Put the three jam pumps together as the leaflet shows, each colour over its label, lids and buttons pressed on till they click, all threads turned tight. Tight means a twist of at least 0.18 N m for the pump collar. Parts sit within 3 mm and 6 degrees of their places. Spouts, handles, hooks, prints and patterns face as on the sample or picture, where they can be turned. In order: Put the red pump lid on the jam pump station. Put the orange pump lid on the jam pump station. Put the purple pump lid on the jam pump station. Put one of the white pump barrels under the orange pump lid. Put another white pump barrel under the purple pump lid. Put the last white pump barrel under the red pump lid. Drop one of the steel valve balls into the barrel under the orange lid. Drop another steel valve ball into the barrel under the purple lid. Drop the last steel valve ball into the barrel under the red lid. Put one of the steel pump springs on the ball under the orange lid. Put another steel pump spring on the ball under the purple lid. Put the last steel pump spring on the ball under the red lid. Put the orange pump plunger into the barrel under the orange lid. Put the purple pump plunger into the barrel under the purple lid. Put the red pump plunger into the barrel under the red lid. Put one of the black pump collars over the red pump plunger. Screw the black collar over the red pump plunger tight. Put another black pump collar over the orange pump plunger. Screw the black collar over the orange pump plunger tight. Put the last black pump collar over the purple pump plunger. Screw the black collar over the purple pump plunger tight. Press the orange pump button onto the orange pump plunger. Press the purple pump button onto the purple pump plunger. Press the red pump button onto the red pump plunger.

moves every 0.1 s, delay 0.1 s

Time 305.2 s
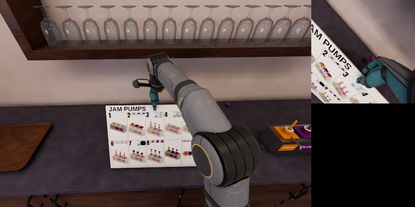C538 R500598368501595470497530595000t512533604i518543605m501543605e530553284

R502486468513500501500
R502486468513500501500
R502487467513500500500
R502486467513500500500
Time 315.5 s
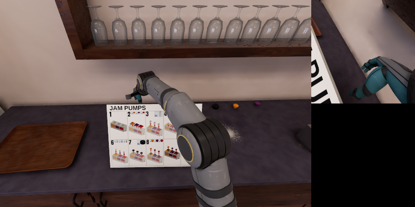C538 R480612395498600505464495593060t512503604i518576605m504575605e525562298

hold
B500495500
B501487500
B502476500
B503467500
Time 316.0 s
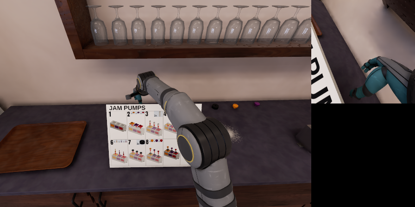C538 R480612395499600505464495593060t512503604i518576605m504575605e527561298

B504458500
B505450500
B506442500
B506437500
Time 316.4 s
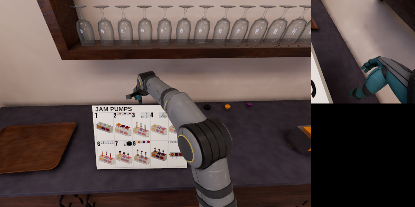C538 R480612395499600505464495593060t512503604i518576605m504575605e529561299

B506432499
B506429499
B506427500
B507428500
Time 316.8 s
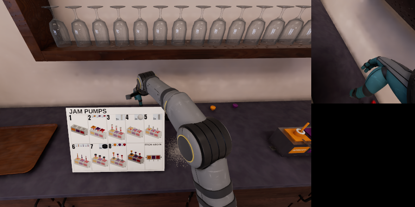C538 R480612395498600505464495593060t512503604i518576605m504575605e529561299

B507429500
B507431500
B506434500
B505439500
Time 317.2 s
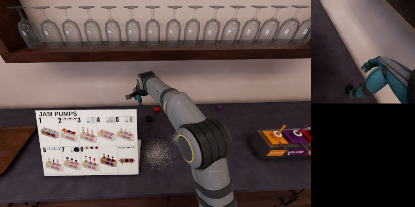C538 R480612395498600505464495593060t512503604i518576605m504575605e528562298

B504446500
B504454500
B504462500
B503471500
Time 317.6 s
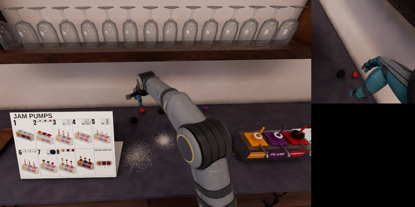C538 R480612395498600505464495593060t512503604i518576605m504575605e526562298

B502481500
B501491500
hold
hold
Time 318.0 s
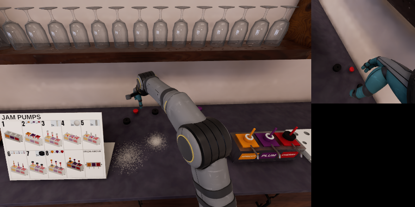C538 R480612395498600505464495593060t512503604i518576605m504575605e524562298

hold
hold
R497507503
R492516507
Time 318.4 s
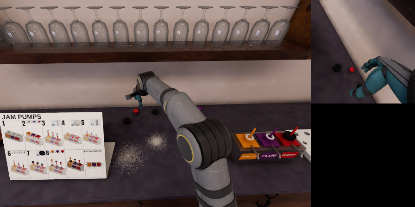C538 R480612395498600505464495593060t512503604i518576605m504575605e525562298

R484530512
R478542517
R473551520
R470555522
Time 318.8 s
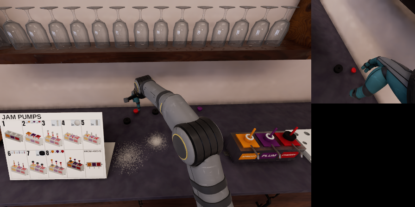C538 R475621399498600505464495593060t512503604i518576605m504575605e520568304

R469556523
R470556522
R473551520
R477544518
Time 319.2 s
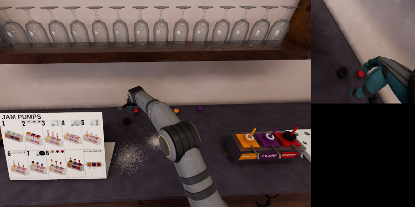C538 R465638406499600504464495593060t512503604i518576605m504575605e513582313

R482533513
R488523509
R494513505
hold
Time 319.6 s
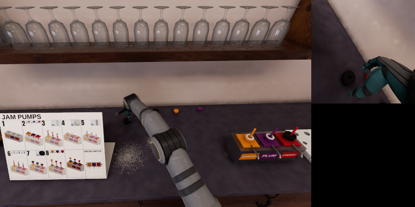C538 R459649410499600505464495593060t512503604i518576605m504575605e509593317

hold
R500500500
hold
hold
hold
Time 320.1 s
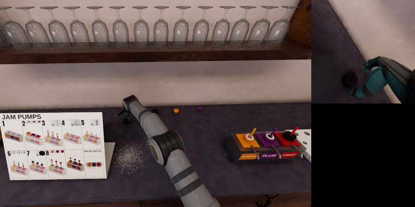C538 R459650411498600505464495593060t512503604i518576605m504575605e509594317

hold
hold
R501499500
R501498500
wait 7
R498506501
R495513502
R493522502
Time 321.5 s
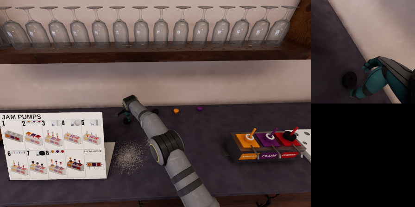C538 R458651411498600505464495593060t512503604i518576605m504575605e509595317

R493526502
R496524501
R498519500
R500511500
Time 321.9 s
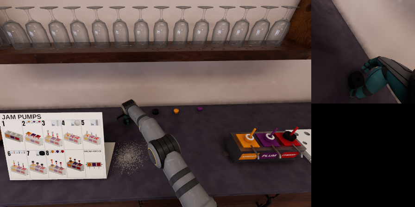C538 R456659411499600505464495593060t512503604i518576605m504575605e507601318

hold
hold
Rt500503500i500497500m500497500
Rt500505500i500494500m500495500
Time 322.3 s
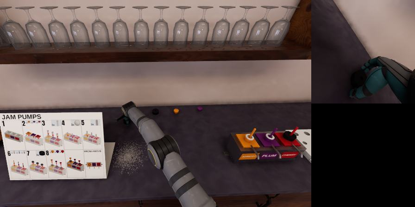C538 R456660412498600505464495593059t512503604i518575605m504575605e507602318

Rt500505500
Rt500505500i500494500m500495500
Rt500505500i500495500m500495500
Rt500505500i500495500m500495500
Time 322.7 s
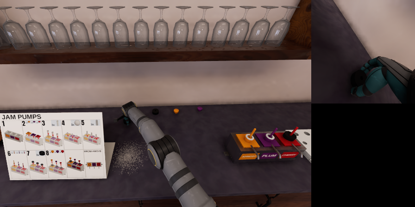C538 R456660412498600505464495593047t513509604i518568605m504569605e507602318

Rt500505500i500495500m500495500
Rt500504500i500495500m500495500
Rt500499500i499500500m500495500
Rt500502500i500499500m500499500
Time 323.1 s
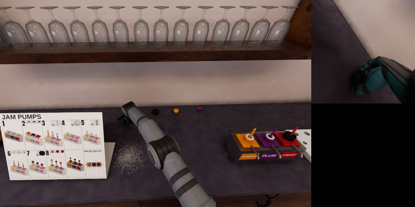C538 R456660412498600505464495593040t513511605i518564605m504564606e507602318

Rt501508499i500496499m500499499
Rt501515498i500492499m500498499
Rt501515498i499492499m500496499
Rt501515498i499491499m500494499
Ri499490498
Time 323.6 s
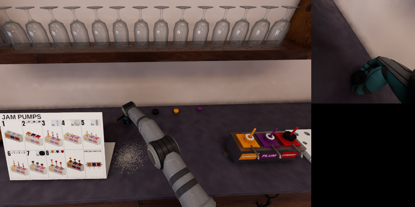C538 R456660412498600505464495593038t513513604i518564605m504564605e507602318

hold
Rt500514498
hold
hold
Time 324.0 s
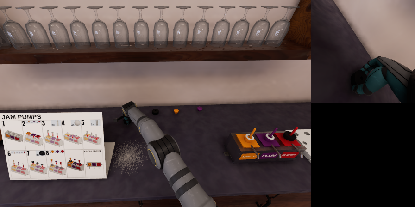C538 R456660412498600505464495593038t513513605i517563605m503564605e507602318

R501490500
R504480499
R517471495500498501500
R534469488500495501500
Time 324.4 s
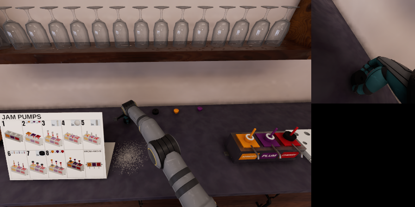C538 R457656411498600505464495593038t513513605i517563605m503564605e508598318

R550471482500493500500
R561474477500492500500
R565478475500491500500
R567480474499491500500
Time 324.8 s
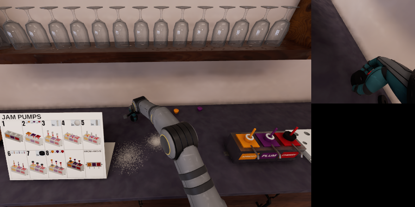C538 R473648405497600505457494590038t513513605i517563605m503564605e521578313

R567480474499490499500
R567480474499490499500
R567480474500490500500
R568480475500491500500
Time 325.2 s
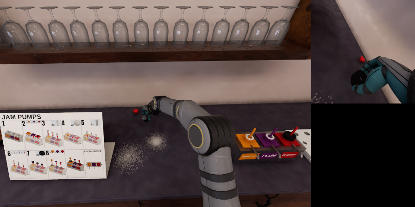C538 R494642397497600505448494585038t513513605i517563605m503564605e538566307

R568480475499491500500
R568480476499491500500
R568480476499490500500
R568480476499490500500
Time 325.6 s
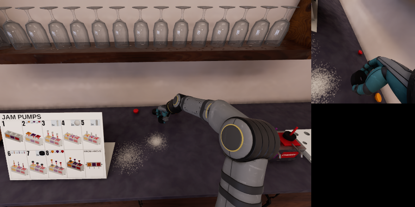C538 R515636389497600505440494580038t513513605i517563605m503564605e552561298

R568480475499490500500
R568480475500491500500
R568480476500491501500
R568480476500491501500
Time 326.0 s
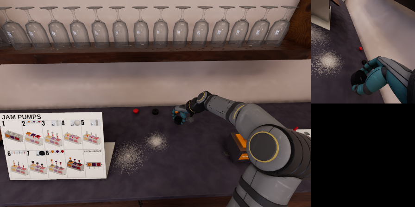C538 R535630381497600505432495573038t513513605i517563605m503564605e561559288

R568480476499491501500
R567480476499491500500
R567480476499490500500
R567480476500490500500
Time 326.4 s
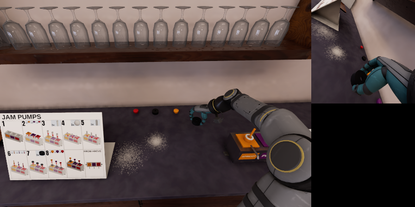C538 R556624374496600504425495566038t513513605i517563605m503564605e566559282

R568481476500491500500
R568481476500491500500
R567481475499491500500
R567481475499491500500
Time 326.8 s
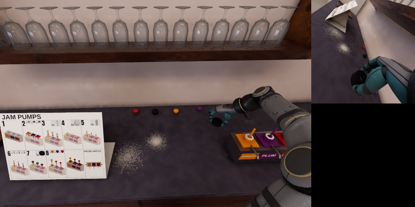C538 R577618366496600504419494558038t513513605i517563605m503564605e573562280

R567481476499491500500
R565481476500491500500
R559483478500492500500
R551487481500493499500
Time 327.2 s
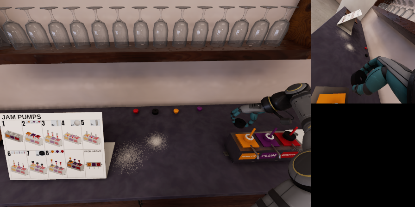C538 R597611358495600503413494550038t513513605i517563605m503564605e580568281

R537494486
R524501492499497499500
R513503496
hold
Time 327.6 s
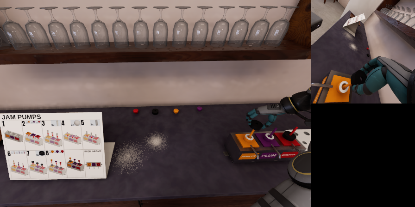C538 R607611354496600503411495546038t513513605i517563605m503564605e584574284

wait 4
R499500500
R498500501
hold
hold
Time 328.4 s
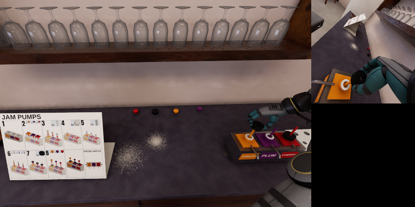C538 R608611354496600502411495546038t513513605i517563605m503564605e584574284

hold
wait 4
R499506500
R498511499t499515498
R498515499
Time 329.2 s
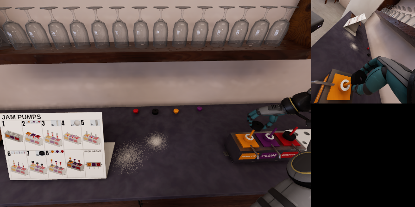C538 R607612354496600502411495546038t512513605i517563605m503564605e584574284

R499516499
R499514500
R500511501
hold
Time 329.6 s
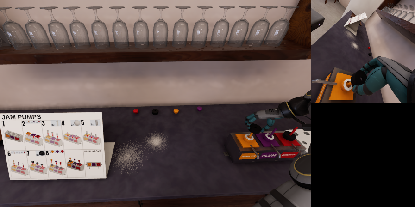C538 R607616354496600502411495546038t511513605i517563605m503564605e585573283

R500503501t502515498i500492499
hold
hold
R500500500
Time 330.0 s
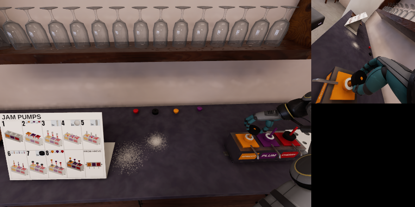C538 R607618354496600503411495546038t511513605i518563605m503564605e585574283

hold
R500500500500499500500
R500503500500496500500
R499506500500493500500
R499509501500490500500
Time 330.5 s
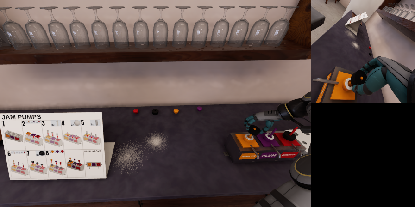C538 R607618354496600502410495544038t512513605i518563605m503564605e585574283

R499511501500488500500
R499512501500486500500
R500512500500486500500
R500513500500486500500
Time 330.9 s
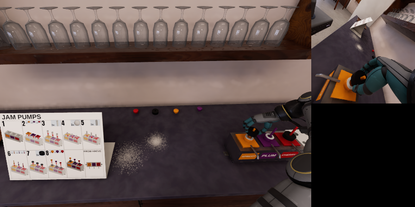C538 R607621354495600502405495532038t512513605i518563605m503564605e587578287

R500512500500487500500
R499512500499489500500t502515498
R499511500500492500500
R499511500
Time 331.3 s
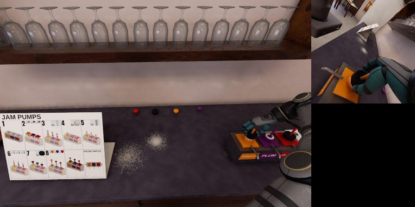C538 R607625354495600501402495519038t512513605i518563605m503564605e588582290

R500510500500497500500
R500507500
hold
hold
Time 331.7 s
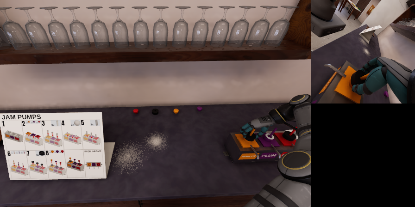C538 R607628354495600501401495515038t513513605i518563605m503564605e588583291

R499502501500513500500
R499502501500527500500
R498502501500546500500e492463456
R498502502500560500500
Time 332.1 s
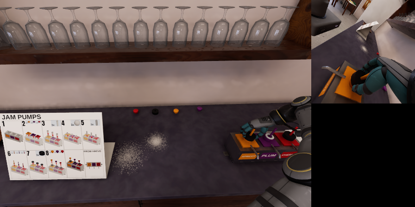C538 R607628354496600502407495536038t513513605i518563605m504564605e587577285

R498502503500570500500
R498502503500575500500
R498503503500576501500
R499503503500576501500
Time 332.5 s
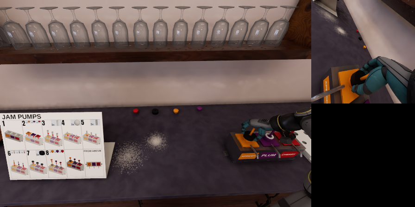C538 R606628355499600504457496590038t513512605i518562605m504563605e575561272

R500503503500572501500
R501503502500568500500
R501503502500561500500
R501503502501554499500
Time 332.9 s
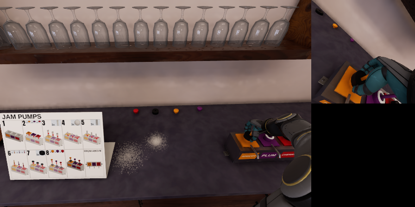C538 R607628355501600503530497595038t511512605i518562605m504563605e556552272

R500502503501548500500
R500502503501544500500t503515497e478497512
R501503503501546500500
R501502503500550499500
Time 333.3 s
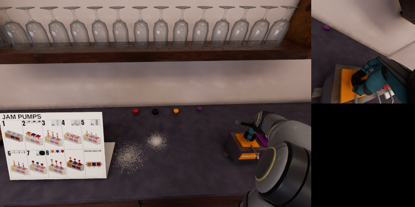C538 R607628356502600502572497570037t511513604i518562605m503564605e548551275

R502502503500556498500
R503501502500564498500
R504501502500570497500
R504502501500574498500t504514498
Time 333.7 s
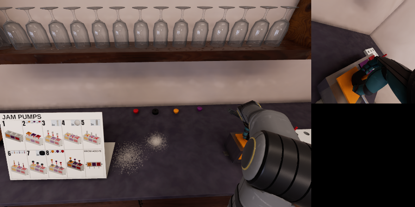C538 R608628356503600500599497513038t512513604i518563605m503564605e548554284

R503502501499576498500
R503502500499577499500
R502502500499574499500t503510499i499495499m500497499
R502502500499564499500t501502500i500499500m500499500
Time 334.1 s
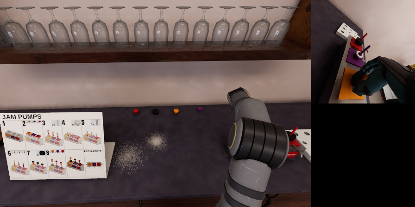C538 R609628355503600498578496437038t511512604i518562605m503563605e553564302

R501502500499550499500t500499500i500501500m500501500
R500502500499531500500t500499500i500502500m500501500
Rt500498500i500502500m500502500
Rt501498500i500503500m500502500
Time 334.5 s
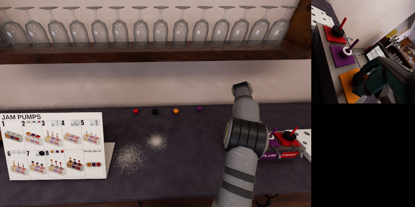C538 R608629355502600496544496410042t511511604i518564605m503566605e557574310

Rt501496500i500506500m500505500
R500499500500501500500t501498500i500507500
Ri500504500m500503500
hold
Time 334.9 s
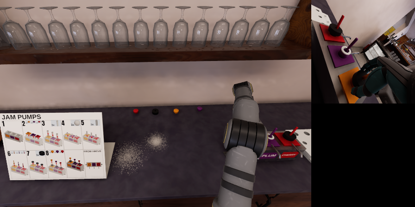C538 R608629355501600496542495410050t512508604i518571605m503570605e557575310

R500500500
R499500500503500501500
R498500500505497502500t501501500
R498499500504485502500
R499499500502470501500
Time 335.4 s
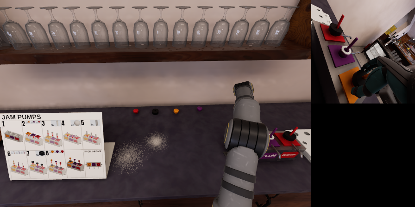C538 R608629355500600499546499411049t512508604i518571605m503570605e557572309

R499499501501452501500
R499499501501438500500
R499499501500430500500
R498499500500426500500
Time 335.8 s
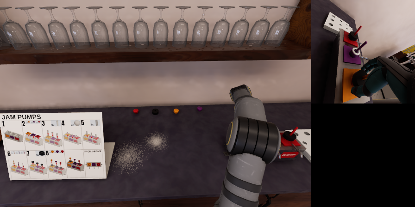C538 R608629355500600500587500450049t513509604i518571605m503570605e551561297

R497500500500425500500
R497500500500426500500
R497500500501430500500
R498499500501434500500
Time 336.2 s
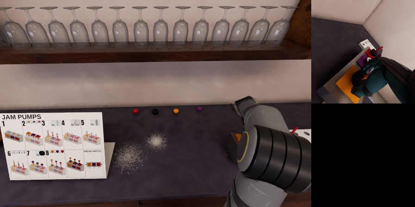C538 R607629355499600499596501528049t513509604i518571605m503570605e548553282

R500499500501440500500e506494473
R501498500501446499500
R502498500501450499500
R502498500501450500500
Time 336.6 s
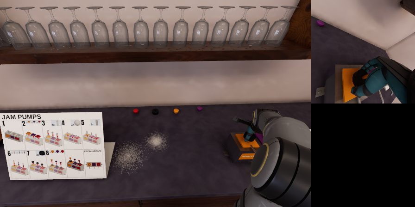C538 R606629355499600498562502578049t513509604i518571605m503570605e550551275

R502499501502446500500
R502498501502440500500
R501498502503433500500
R501497501502428501500e556525506
